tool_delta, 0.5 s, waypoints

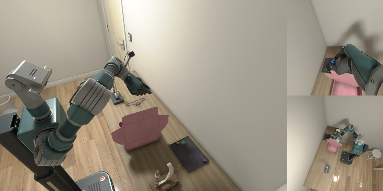R 8 511 640, 68 71 20, 29 0 -96, 5, tips 18 32 124, 16 59 126, 7 45 63, -10 43 56, -22 42 51. Base. Camera 1000, -2 65 76, 100 4 0

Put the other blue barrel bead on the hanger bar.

R500499500500500500495t501512496i502488496m500500500r500500500l500500500 B492531507
